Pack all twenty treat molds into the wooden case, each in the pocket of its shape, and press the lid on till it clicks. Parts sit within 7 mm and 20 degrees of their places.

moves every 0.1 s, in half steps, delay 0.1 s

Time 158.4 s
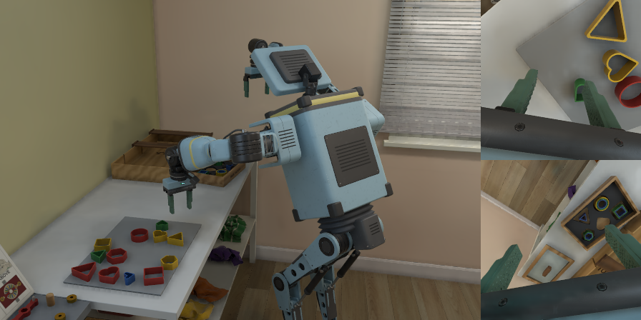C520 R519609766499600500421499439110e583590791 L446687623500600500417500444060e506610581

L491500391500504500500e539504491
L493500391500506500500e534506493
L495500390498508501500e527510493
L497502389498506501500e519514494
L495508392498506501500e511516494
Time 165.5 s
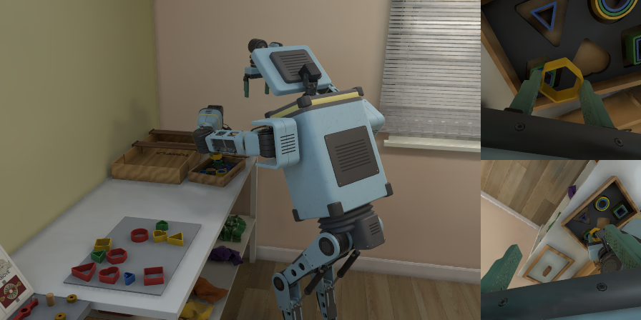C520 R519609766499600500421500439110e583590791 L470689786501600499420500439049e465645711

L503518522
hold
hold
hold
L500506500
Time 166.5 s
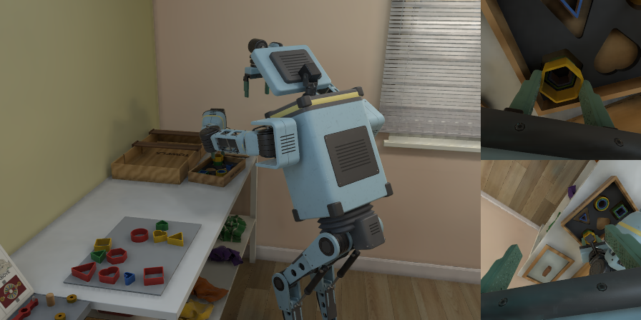C520 R519609766499600500421499439110e583590791 L471695793500600500421500439049e470647716

L500516500
L500520500
L500522500
L500522500
L500514500
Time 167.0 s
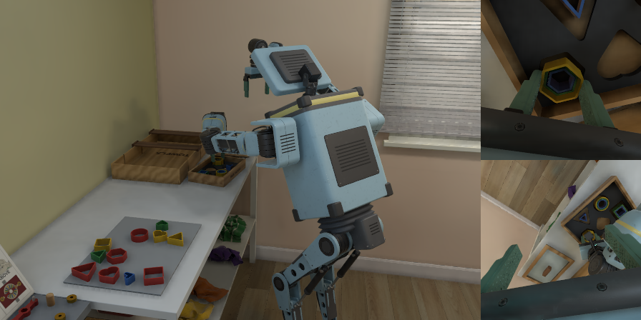C520 R519609766499600500421499439110e583590791 L471699793500600500421500439049e471649716

hold
hold
L500500500500500500512
hold
hold
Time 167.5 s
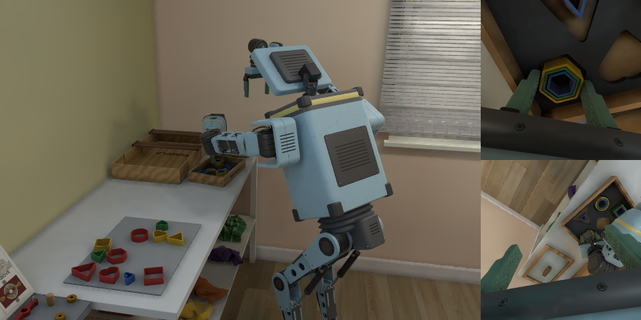C520 R519609766499600500421499439110e583590791 L471701793500600500421500439061e471650716

hold
L500492500
L500478500
L498460494
L494446487
L486448465
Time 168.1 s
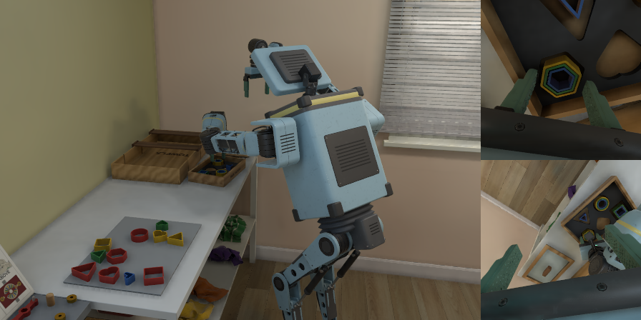C520 R519609766499600500421499439110e583590791 L471697792500600500421500439061e470648715

L477460432e446490438
L467474408499498498500e435498414
L464488398e439506406
L464498394e447512398
L464500394e456508399
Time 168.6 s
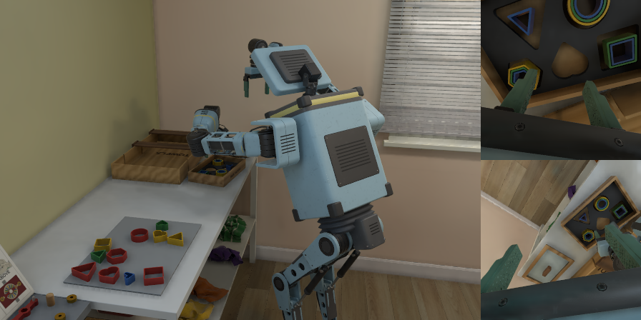C520 R519609766499600500421499439110e583591791 L464687773500600500422500438061e456646698

L464498398500498500500e464502398
L465504396e470500398
L463502396
L463500396
L463498396499498498500
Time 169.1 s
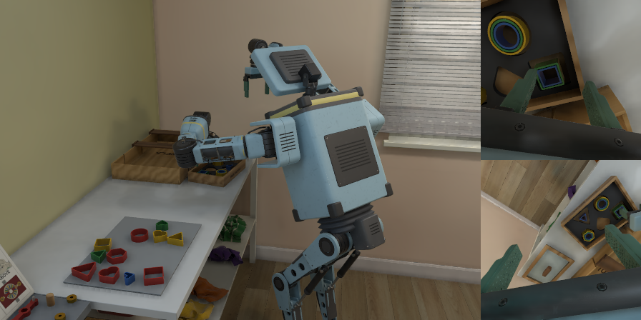C520 R519609766499600500421499439110e583591791 L455687744500600500422500437061e447647669

L464500394
L465500396
L466500398498498501500
L463500396
L463500396
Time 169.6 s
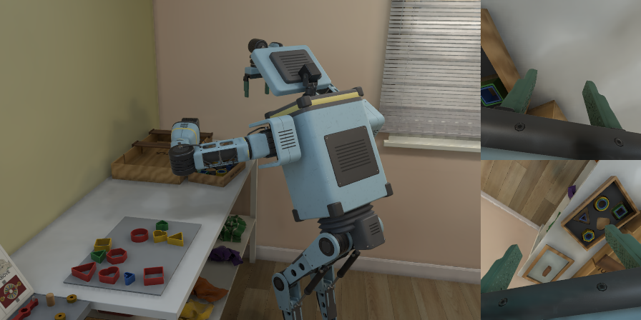C520 R519609766499600500421499439110e583591791 L445687715500600500423500436061e448643639

L463500396
L463500396500498500500
L463500396
L463500396
L465500396
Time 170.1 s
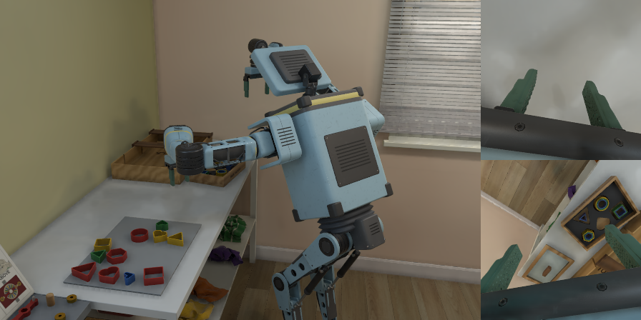C520 R519609766499600500421499439110e583591791 L436687686500600500424500435061e459631613

L465500396500498500500e552464440
L463500396
L463500396
L465500396497498499500
L464500398
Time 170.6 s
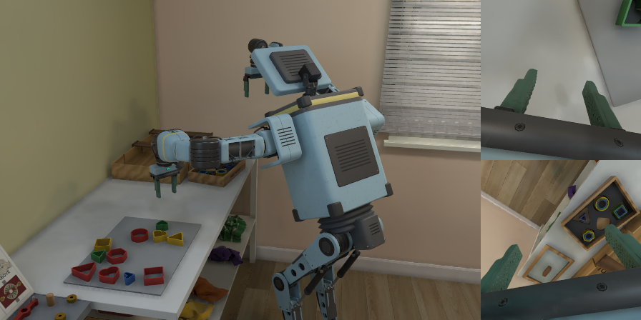C520 R519609766499600500421499439110e583590791 L426687657500600501424500435061e473621597

L463500396e535488473
L463500394501498502500
L463504396
L466510398498498501500
L468520403
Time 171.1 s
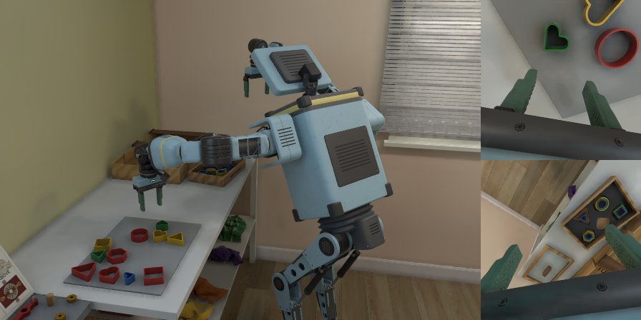C520 R519609766499600500421499439110e583590791 L417687629500600501425501433061e482617591

L470532417
L478538440
L489536468
L496526489
hold
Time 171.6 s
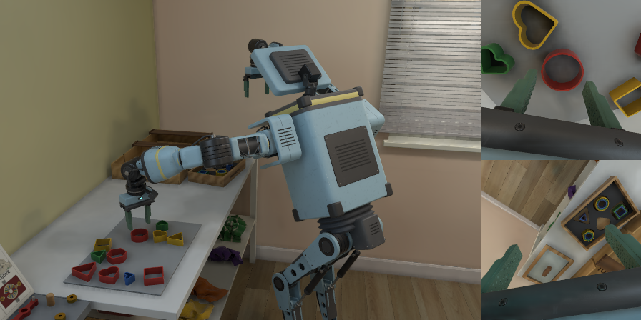C520 R519609766499600500421499439110e583590791 L410696609500600500426500433061e481618591

L500502500500498500500
hold
hold
L500504500500500500509
L500508500
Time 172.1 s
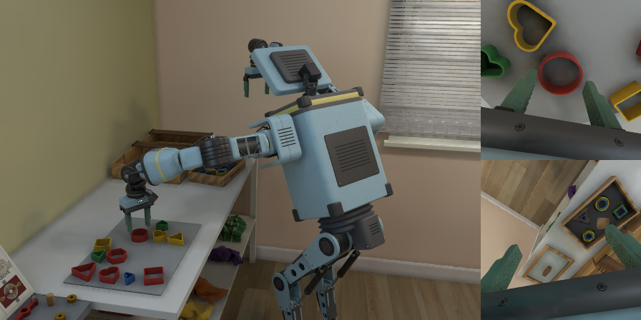C520 R519609766499600500421499439110e583590791 L410697609500600500426500432061e481618591

L500510500
L500510500
L500512500
L500512500e499512498
L500516500e498508501
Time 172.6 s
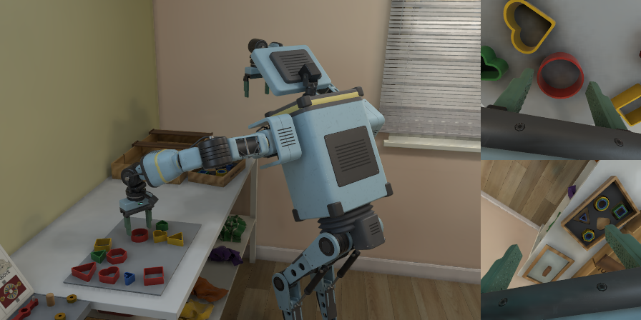C520 R519609766499600500421499439110e583590791 L410700609500600500426500432070e480619591

L500518500e496508501
L501512502e498504501
hold
hold
hold
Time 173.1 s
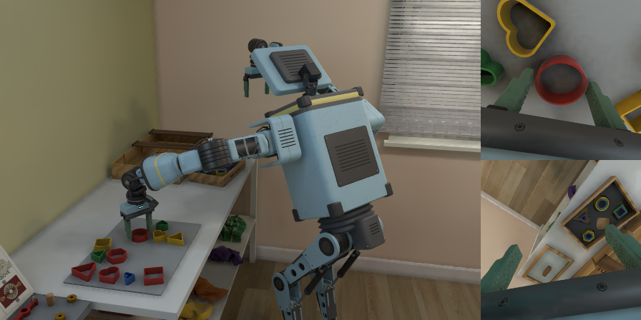C520 R519609766499600500421499439110e583590791 L410703609500600500426500432070e480621592

L499500498500500500486
hold
L500500500
hold
L500498500
L500484500
L501468502
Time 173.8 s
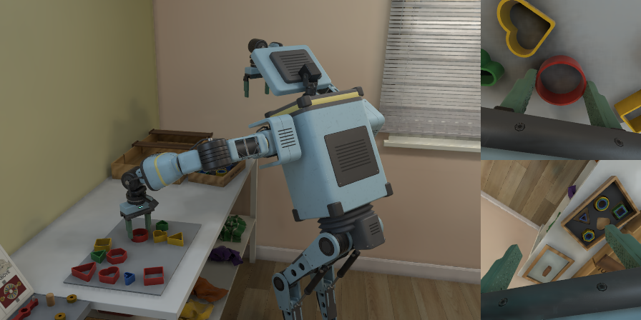C520 R519609766499600500421499439110e583590791 L410703609500600500426500432061e480621592

L503450509
L509438520
L522446547500502500500
L536462576
L544478595
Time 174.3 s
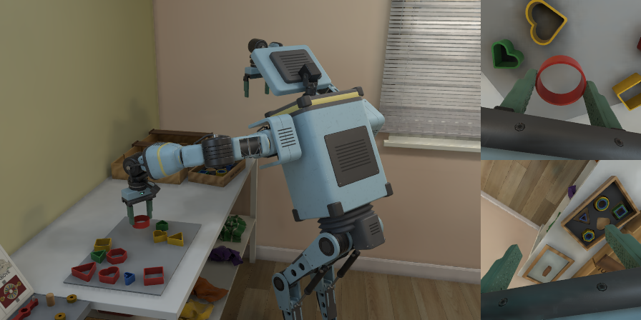C520 R519609766499600500421500439110e583590791 L413690615500600500426500433061e483617590

L546490600e495500504
L546498600502502499500e487508506
L548500600e479510513
L548500598500502500500
L546500600
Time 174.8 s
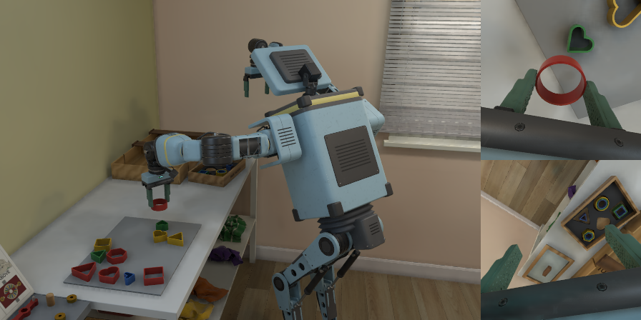C520 R519609766499600500421500439110e583590791 L425687642499600500425500434061e481617591

L547500602501502497500
L548502600501502497500
L548500600
L546500600500502500500
L546500600
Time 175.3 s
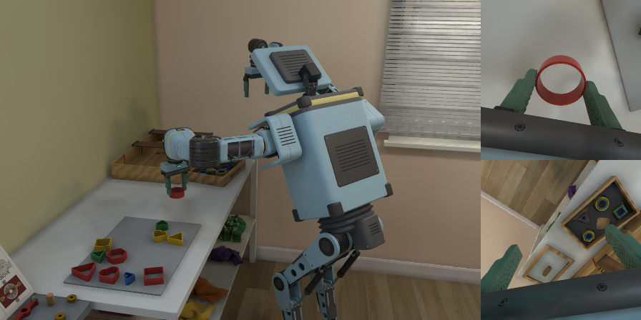C520 R519609766499600500421500439110e583590791 L438687670500600500424500435061e469622600

L546500600
L548500600502502499500
L548500600
L548500600500502500500e455546599
L546500600500502500500
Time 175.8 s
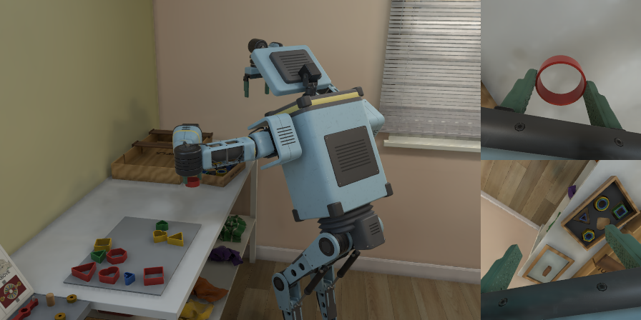C520 R519609766499600500421500439110e583590791 L450687697500600500423500436061e454636621

L546500600
L548502600500502500500
L548500600
L548500600502502499500
L548504600e506516612
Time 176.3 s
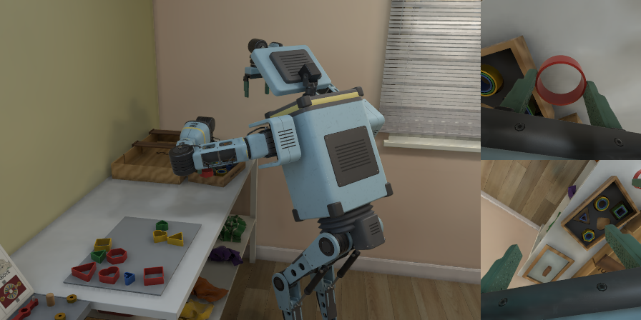C520 R519609766499600500421500439110e583590791 L463687725500600500422500437061e447647652

L545506597500502500500e513510607
L543510591e518510599
L537514578
L527518554
L515518531503502501500
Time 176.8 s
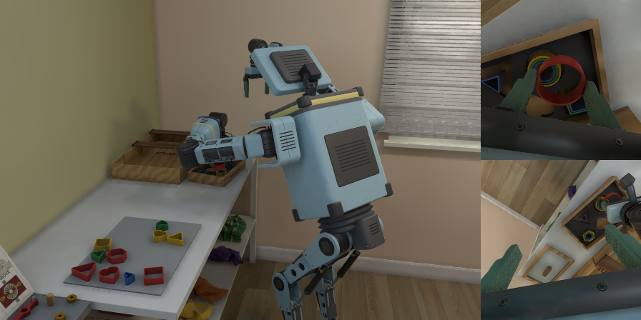C520 R519609766499600500421500439110e583590791 L475689751500600499421500438061e450651680

L506514513
hold
hold
hold
L501508497
L503514497
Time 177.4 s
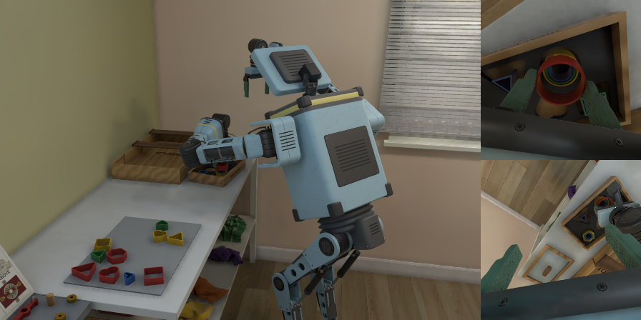C520 R519609766499600500421499439110e583590791 L477692755500600500421500439061e452652684

L502516499
L500514500
L500514500
L500512500
L500514500
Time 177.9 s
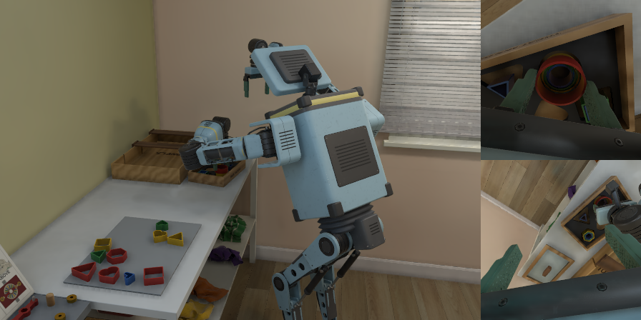C520 R519609766499600500421499439110e583590791 L477696755500600500421500439061e452654683

L500518500
L500518500
L500514500
L501512502
L501512502
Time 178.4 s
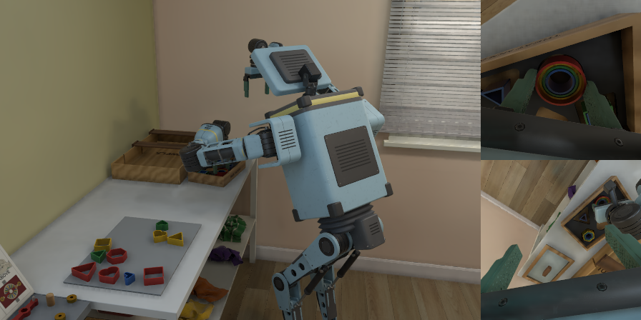C520 R519609766499600500421499439110e583590791 L477700755500600500421500439061e453656683

L500508500
hold
hold
L500502500500500500510
L500502500500500500507
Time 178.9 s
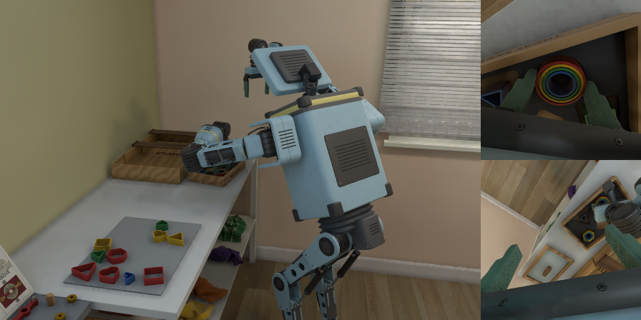C520 R519609766499600500421499439110e583590791 L477701755500600501421500439061e453657683

hold
hold
L500490500
L500476500
L498460494
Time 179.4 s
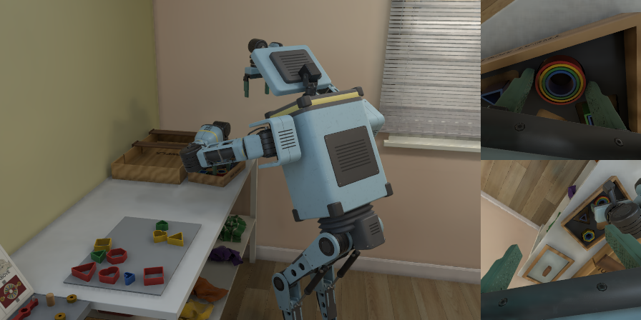C520 R519609766499600500421499439110e583590791 L477700755500600500421500439068e453657683

L493446485
L483446463500498500500
L469460432500496500500e476474434
L459476410e475476407
L454488400499496498500
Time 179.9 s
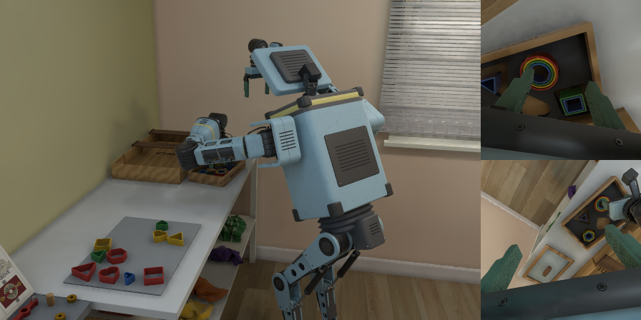C520 R519609766499600500421499439110e583590791 L472688744499600501422500438068e449651675

L453496398
L454500400498496501500
L456500399
L456500399500496500500
L453500398
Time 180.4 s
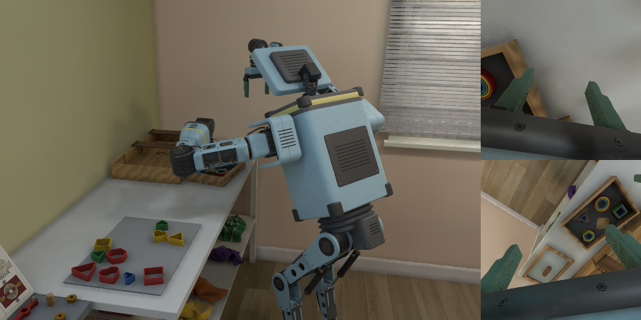C520 R519609766499600500421499439110e583590791 L460687716499600501424500435068e447645644

L454500400498496501500
L454500400
L454500400499498498500
L454500400499496498500
L453500398e558448421
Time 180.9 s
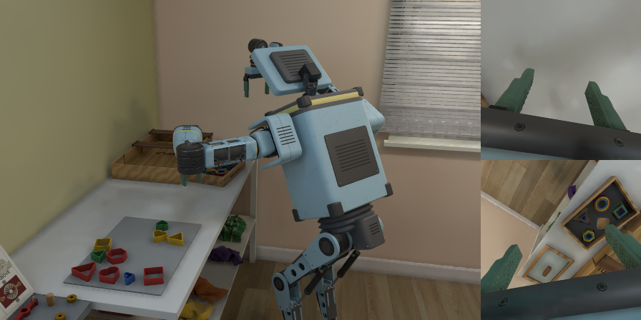C520 R519609766499600500421499439110e583590791 L448687688500600500426500433068e458632614

L453500398500496500500e560454433
L454498400500496500500e559458442
L456500399498496501500e557464449
L454500400
L453500398500496500500
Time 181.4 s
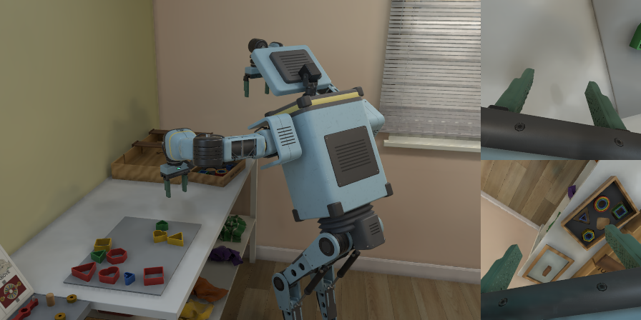C520 R519609766499600500421499439110e583590791 L436687659500600500428500430068e474619596

L453500398500496500500
L454500400498496501500
L454500400e526496483
L454500401498498501500e522502484
L454500400500496500500
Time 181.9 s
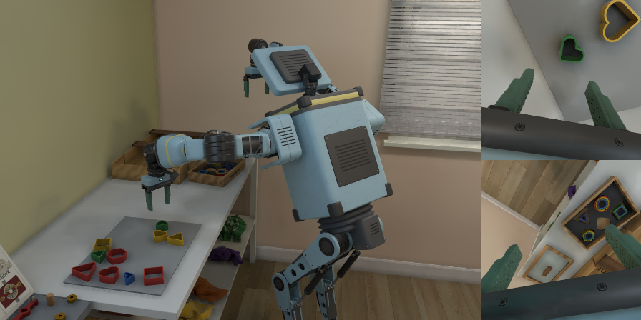C520 R519609766499600500421499439110e583590791 L423687631500600500430500428068e484614590

L454500400500496500500
L454500400499496503500
L456500399
L454500400498496501500
L454504400
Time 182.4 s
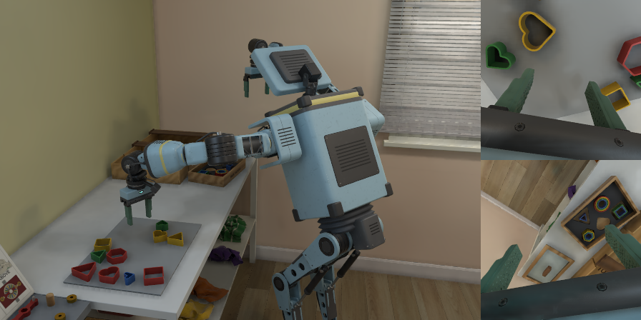C520 R519609766499600500421499439110e583590791 L411687603500600500433500426068e485615589

L454510400498496501500
L457518405
L462528418498496501500
L471534440
L483534468
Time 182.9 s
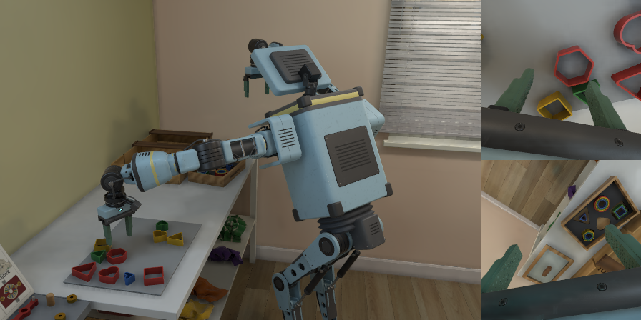C520 R519609766499600500421499439110e583590791 L400692578500600500436500423068e475623595

L492526488
hold
hold
hold
hold
L500510500500500500497
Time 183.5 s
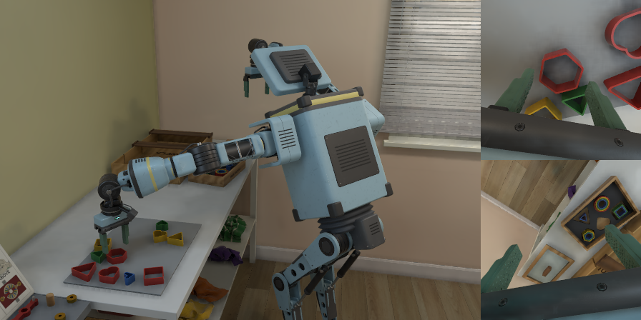C520 R519609766499600500421499439110e583590791 L399696575500600500436500423068e470627599

L502520499500500500497
L500524500
L500524500
L500520500
L500514500
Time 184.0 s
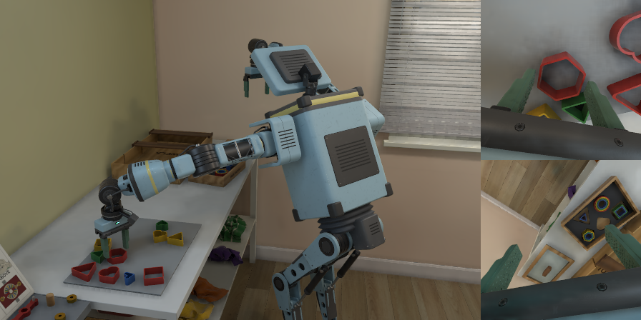C520 R519609766499600500421499439110e583590791 L399701575500600500436500423065e470628599

hold
L500502500
hold
hold
L500500500500500500487
hold
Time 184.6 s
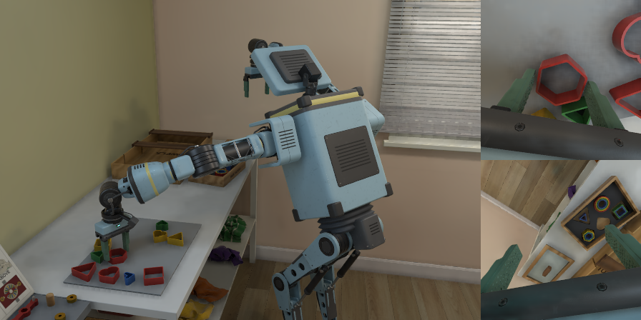C520 R519609766499600500421499439110e583590791 L399703575500600500436500423065e469629600

hold
hold
L500498500
L500484500
L501470502
L503452508
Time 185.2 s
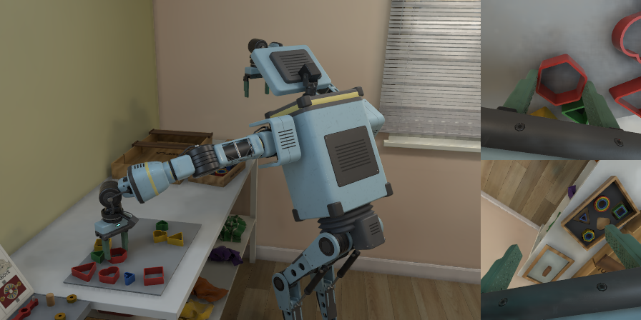C520 R519609766499600500421500439110e583590791 L399702575500600500436500423058e469629599

L506440517
L517446543502502499500
L527462573e544470466
L531478593500502500500
L534488601500504500500
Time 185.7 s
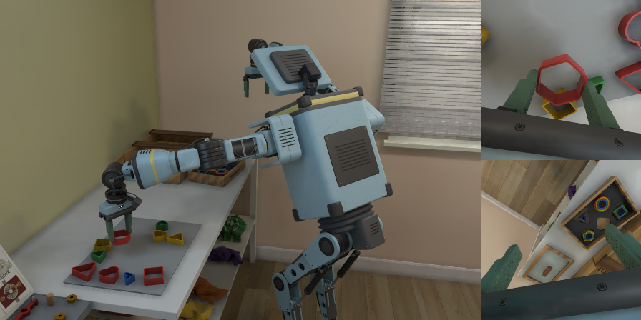C520 R519609766499600500421500439110e583590791 L402689584500600500435500424058e477621593

L537498604
L537502606502502499500
L536502606502504499500
L537500604
L537500604502502499500e493504504
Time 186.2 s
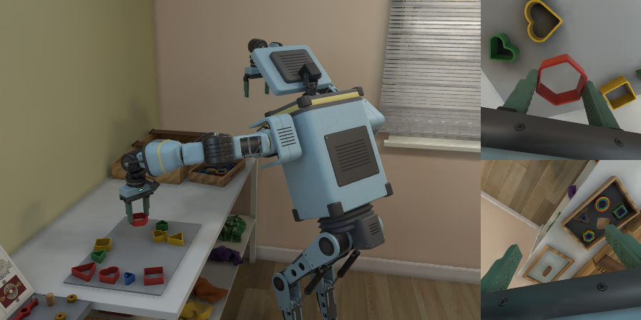C520 R519609766499600500421500439110e583590791 L411687613499600499433499426058e483616590

L536502606502502499500
L535502604501504497500
L537500604
L536500602502502499500
L535500604502504499500
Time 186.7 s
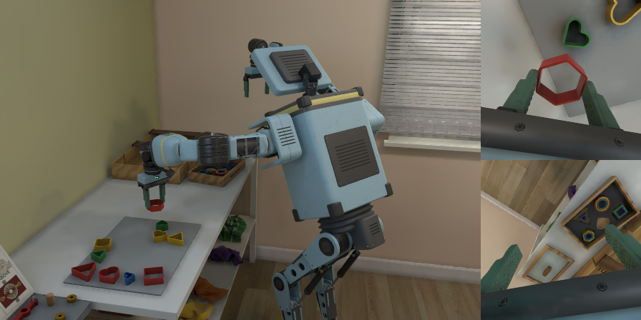C520 R519609766499600500421500439110e583590791 L421687641500600499431500428058e479617593

L535500604
L535502604500502500500
L536500602500504500500
L537500604
L535500604502502499500
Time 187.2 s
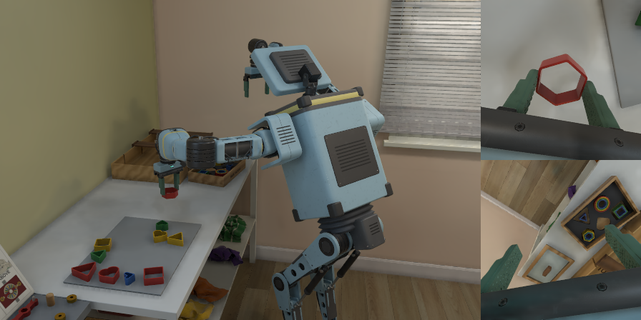C520 R519609766499600500421500439110e583590791 L430687670500600500429500430058e467624603

L535500604502502499500
L536500602500504500500
L537500604e455544587
L535500604500502500500e462540593
L534500602500504500500
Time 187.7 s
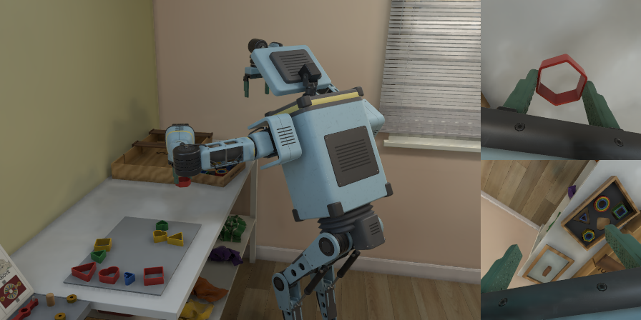C520 R519609766499600500421500439110e583590791 L440687699500600500427500431058e453637623

L537502604500504500500
L536500602
L536500602502502499500
L536500602502504499500
L537502604e502510607
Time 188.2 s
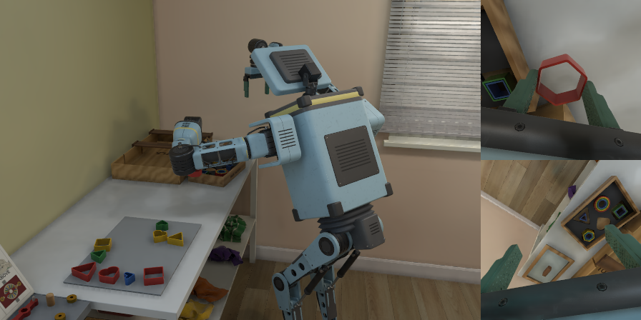C520 R519609766499600500421500439110e583590791 L449687727500600500426500433058e447647652

L534500602501502502500
L534498602501504502500
L537500604
L536502602500504500500
L536500602
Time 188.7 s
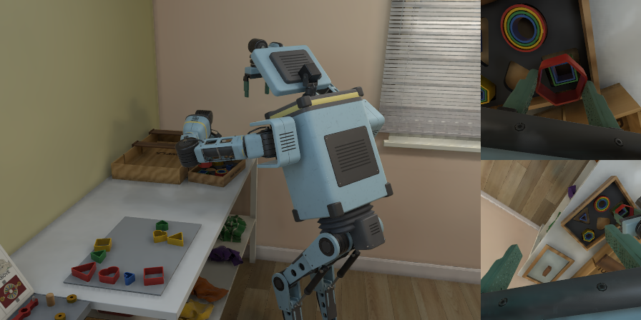C520 R519609766499600500421500439110e583590791 L459687756500600500424500435058e450649682

L536502602503502501500
L534506602503502501500
L531510593502504499500
L527514582
L519518557501502502500
